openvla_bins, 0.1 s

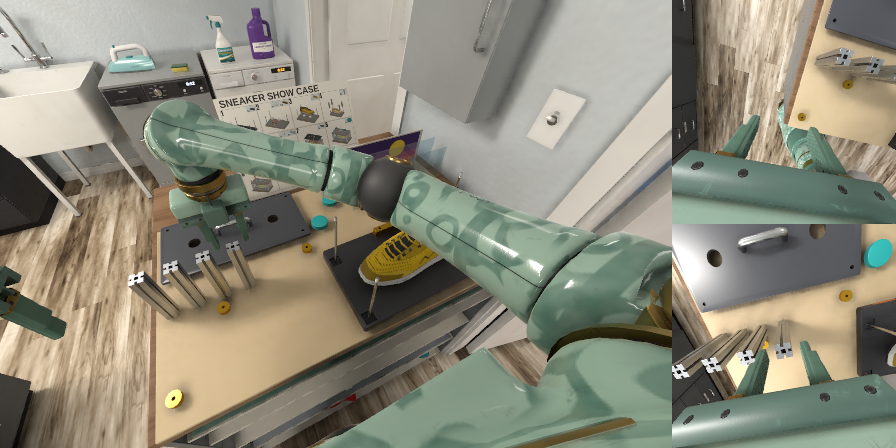R -203 26 492, 0 68 73, 90 -31 29, 44. L -377 138 301, 1 68 73, 90 -32 29, 66. Base. Head -26 47. Camera 1414, 0 -68 -73

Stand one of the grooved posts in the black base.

128 135 136 128 128 128 101 128 128 128 128 128 128 152 128 128 128 128 128
